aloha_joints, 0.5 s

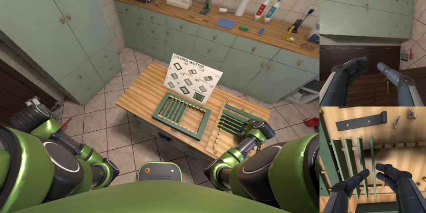R joints 53 2 95 19 -60 151, 382 -570 89, 2 0 -100, -88 47 -1, 13, tips 0 -16 145, 12 15 146, -12 15 147. L joints 51 0 141 0 -105 -4, 391 588 423, 64 72 -26, -20 -17 -96, 20, tips 0 19 146, 12 -18 147, -12 -18 147. Torso joints 762. Base. Camera 99 0 931, 49 1 -87, 2 -100 0
[0.883, -0.005, 2.454, -0.003, -1.838, -0.066, 0.16, 0.000, 0.019, 0.146, 0.012, -0.018, 0.147, -0.012, -0.018, 0.147, 0.931, 0.030, 1.655, 0.336, -1.050, 2.631, 0.11, 0.000, -0.016, 0.145, 0.012, 0.015, 0.146, -0.012, 0.015, 0.147, 0.762, 0.000, 0.000, 0.000]

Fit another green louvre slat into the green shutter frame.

[0.883, -0.005, 2.454, -0.003, -1.838, -0.065, 0.16, 0.000, 0.019, 0.146, 0.012, -0.018, 0.147, -0.012, -0.018, 0.147, 0.936, 0.040, 1.632, 0.320, -1.042, 2.644, 0.11, 0.000, -0.016, 0.145, 0.012, 0.015, 0.146, -0.012, 0.015, 0.147, 0.762, 0.000, 0.000, 0.000]
